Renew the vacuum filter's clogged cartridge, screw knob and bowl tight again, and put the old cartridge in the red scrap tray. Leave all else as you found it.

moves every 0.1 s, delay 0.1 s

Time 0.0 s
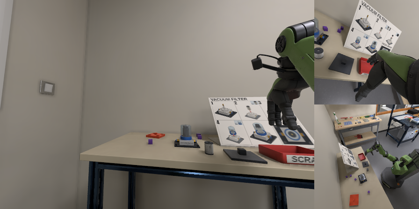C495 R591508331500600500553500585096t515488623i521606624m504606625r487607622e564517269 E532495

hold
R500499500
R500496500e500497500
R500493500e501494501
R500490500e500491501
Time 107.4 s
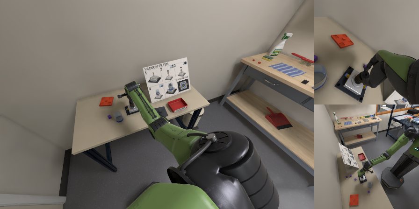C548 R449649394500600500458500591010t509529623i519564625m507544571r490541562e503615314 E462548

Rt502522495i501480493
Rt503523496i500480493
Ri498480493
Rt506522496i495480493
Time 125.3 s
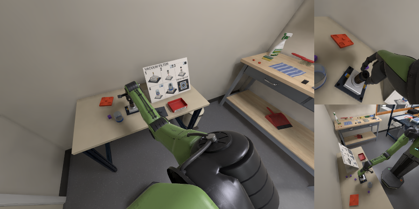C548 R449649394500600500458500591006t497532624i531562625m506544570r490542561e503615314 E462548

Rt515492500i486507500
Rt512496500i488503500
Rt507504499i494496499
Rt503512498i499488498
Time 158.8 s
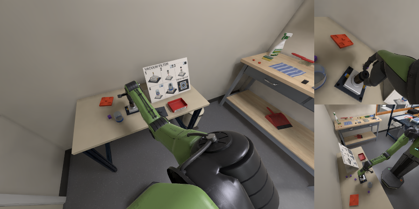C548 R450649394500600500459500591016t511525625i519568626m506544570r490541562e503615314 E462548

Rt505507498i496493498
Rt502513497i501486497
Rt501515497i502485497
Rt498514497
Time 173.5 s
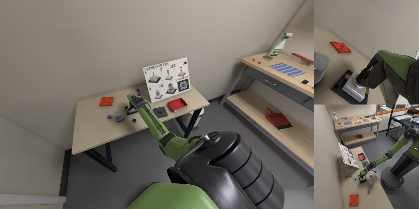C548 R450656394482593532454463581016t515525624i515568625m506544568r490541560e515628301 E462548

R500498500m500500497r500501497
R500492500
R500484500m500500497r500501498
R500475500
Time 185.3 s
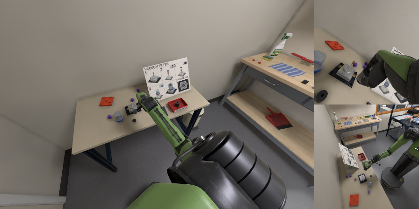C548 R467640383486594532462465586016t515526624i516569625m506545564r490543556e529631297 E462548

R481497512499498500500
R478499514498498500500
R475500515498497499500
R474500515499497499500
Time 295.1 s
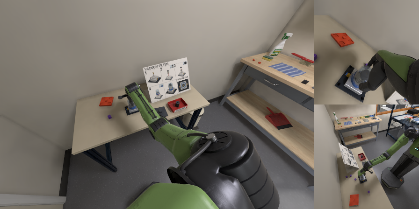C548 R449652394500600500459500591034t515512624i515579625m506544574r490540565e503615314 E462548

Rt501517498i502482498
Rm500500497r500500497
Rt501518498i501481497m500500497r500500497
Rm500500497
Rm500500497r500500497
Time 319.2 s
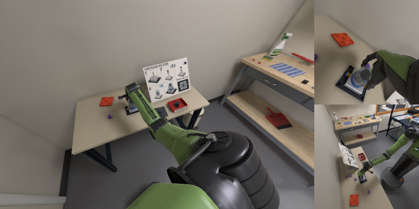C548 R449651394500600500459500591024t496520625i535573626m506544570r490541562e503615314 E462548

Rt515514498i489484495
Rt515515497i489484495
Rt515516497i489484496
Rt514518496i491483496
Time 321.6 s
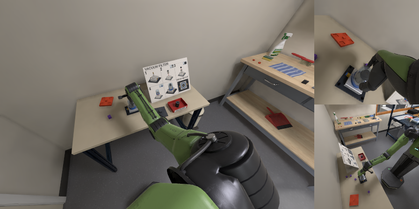C548 R449652394500600500459500591033t515513624i515579625m506543572r490540565e503615314 E462548

Rt501518498i501481498m500500497r500500497
Rm500500497r500500497
Ri502482497m500500497
Rm500500497r500500497
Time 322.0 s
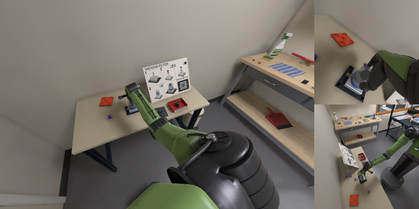C548 R449652394500600500458500591033t514514624i515578626m506543568r490540561e503615314 E462548

hold
Rm500500497r500501497
hold
Rt502518498m500500497r500501498
hold
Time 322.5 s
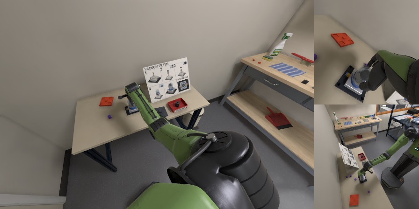C548 R449652394500600500459500591033t515513624i515578626m506543565r490541557e503615314 E462548

hold
Rt502518497m500502499r500501499
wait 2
Rt501511499i501489499m500499501r500499501
Rt500497500i500503500m500499503r500499502
Rt498495500i502505500m500499503r500499503
Rt491497500i508503500m500500503
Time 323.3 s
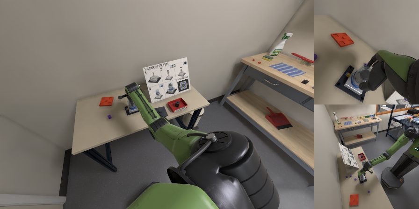C548 R449652394500600500459500591036t515512624i516581626m506544565r490542557e503615314 E462548

Rt483502500i516498500r500500502
Rt480507500i519493500m500500502r500500502
Rt486509499i515491500
Rt496512500i504489499m500500502r500500502
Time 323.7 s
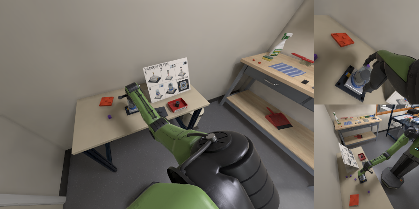C548 R449652394500600500459500591033t495513624i535578626m506544567r490541560e503615314 E462548

Rt507517501i494484498
Rt512520501i490482497
Rt515515502i490484497
Rt516514501
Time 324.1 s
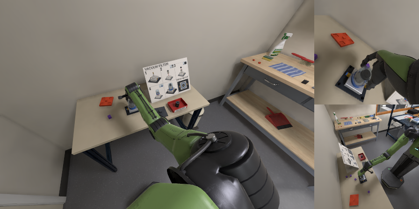C548 R449652394500600500459500591022t494521625i537572626m506544569r490541562e503615314 E462548

Rt516513500i489484496
Rt518513499i488485496m500500501
Rt519513498i487485495
Rt521515498i488485496r500499501
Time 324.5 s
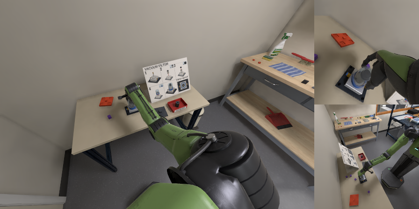C548 R449652394500600500458500591025t496519624i531573626m506544569r490541562e503615313 E462548

Rt522516498i489485496
Rt521518498i490483497
Rt521519498
Rt517498501i493503500
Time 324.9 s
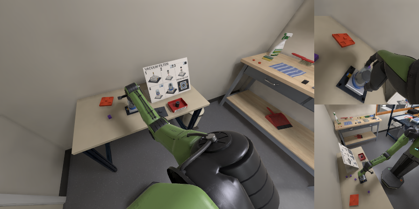C548 R449652394500600500457500590030t501515623i519577626m506544570r490540563e502615313 E462548

Rt516495501i494505500
Rt512496500i496506499
Rt497497500i504503500
Rt486500500i515500500
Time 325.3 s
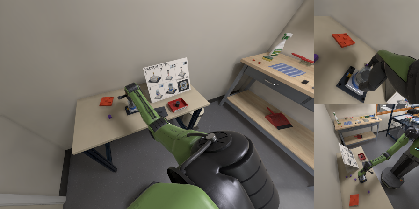C548 R449651394500600500458500591038t517510624i513582626m506544570r490540563e503615314 E462548

Rt478505500i521494500
Rt480509499i520491500
Rt490511499i509490499
Rt503515501i498486499
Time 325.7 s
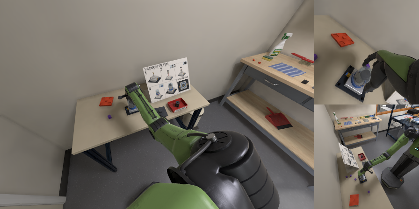C548 R449652394500600500459500591030t493515624i537576626m506544570r490540563e503615314 E462548

Rt511519501i491482497
Rt516515502i491484497
Ri490484496
Rt516513500i489485496
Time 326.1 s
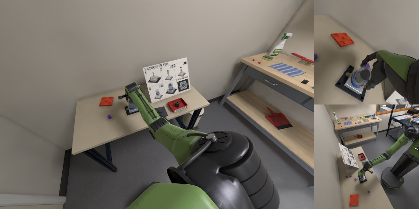C548 R449651394500600500459500591023t496520625i537572626m506544570r490540563e503615314 E462548

Rt516514499i488485496
Rt518514498i487486496
Rt521514498i488486496
Rt523515498i488486496
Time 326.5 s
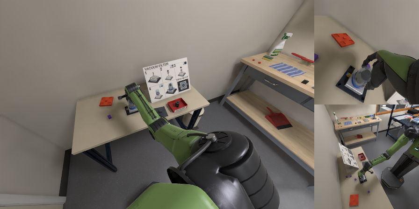C548 R449652394500600500458500591024t494519623i530573626m506544570r490540563e503615313 E462548

Rt525516499i488485497
Rt522518498
Rt516518498i493485497
R511500506t508511499i495492499
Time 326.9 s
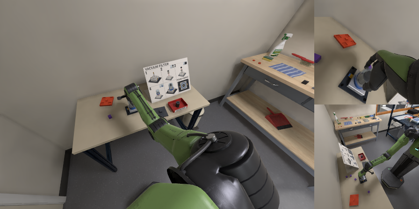C548 R448652393499600500457500590028t513516625i519574626m506544570r490540563e503615314 E462548

Rt503497500i495504500
Rt503492500i495510500
R512500506t501492500
R506500503i499503499
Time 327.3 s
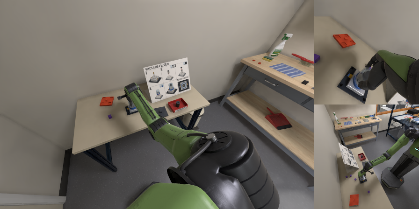C548 R449652394500600500458500591036t519512625i514582626m506544570r490540563e503615314 E462548

R500499500t497498500i501501500
Ri502500500
R499500499t501500500i499500500
Rt500501500i500501500m500499503r500500502
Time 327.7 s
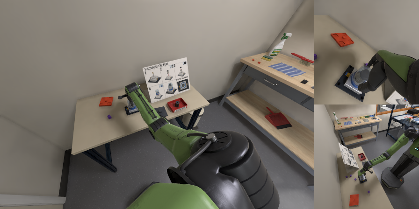C548 R450651394500600500459500591040t516509624i515583626m506544570r490540563e503615314 E462548

Rt499501500m500499504r500500503
Rt498499500i501502500m500500504r500500503
R500493500t499490500i501510500
R500483500t500482499i501518499
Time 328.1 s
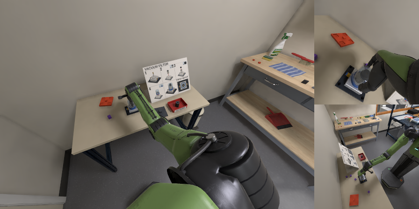C548 R449651394500600500459500591041t515508625i515585626m506544574r490540566e503615314 E462548

R503474497502500500500t500481498i500518498
R506471492504500501500i500511498
R511477484507500503500t500495499
R517487475510499505500
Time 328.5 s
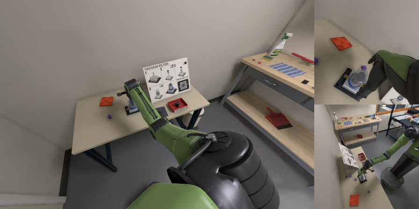C548 R451640392498600504458495591072t515488623i515605624m506544575r490540566e506618311 E462548

R521494469513498506500
R523496467514497507500
R522498469513497506500
R518499473511497506500
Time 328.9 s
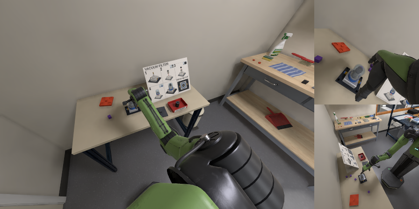C548 R460637379489596524457474586072t515488623i515606624m506544575r490540566e522631297 E462548

R514499478509498505500
R511499483507498504500
R507500489504498502500
hold
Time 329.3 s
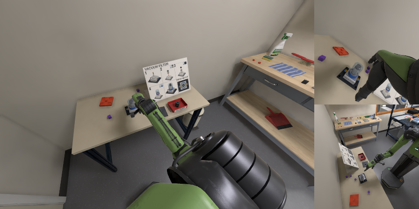C548 R466636371481592535456460581072t515488623i515606624m506544575r490540566e533635288 E462548

R499500500500500500500
hold
hold
hold
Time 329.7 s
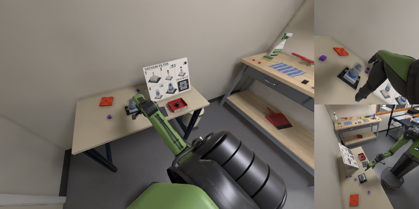C548 R466636371481591536456460580072t515488623i515606624m506544575r490540566e533635287 E462548

hold
hold
hold
hold
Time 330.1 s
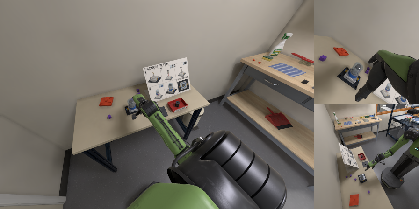C548 R466636371481591536456460580072t515488623i515606624m506544575r490540566e533635287 E462548

hold
hold
hold
hold
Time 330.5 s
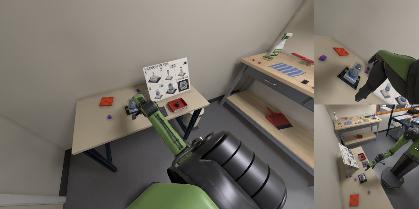C548 R466636371481591536456460580072t515488623i515606624m506544575r490540566e533635288 E462548

done
